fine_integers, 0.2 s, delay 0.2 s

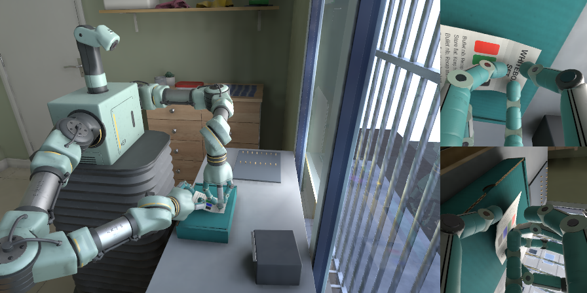R 364 -146 85, 16 88 -44, 64 25 72, 30, tips 0 -23 147, 19 11 146, -20 12 146. L 446 -121 62, 3 0 -100, 69 72 2, 18, tips 0 17 147, 15 -9 147, -15 -9 147. Base. Camera 572 -859 626, -14 89 -44, 99 15 -2
36391,-14594,8513,-9765,-22845,-15004,2990,0,-2342,14679,1945,1128,14636,-1961,1192,14637,44603,-12124,6233,11599,28905,213,1781,0,1676,14694,1454,-878,14670,-1456,-871,14677,0,0,0

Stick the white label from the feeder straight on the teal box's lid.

36452,-14644,8468,-9768,-22830,-15003,3003,0,-2379,14675,1958,1131,14632,-1977,1188,14632,44586,-11992,5327,11625,28981,253,3437,0,2423,14944,2366,-1353,15000,-2355,-1344,14983,-3,-4,-4
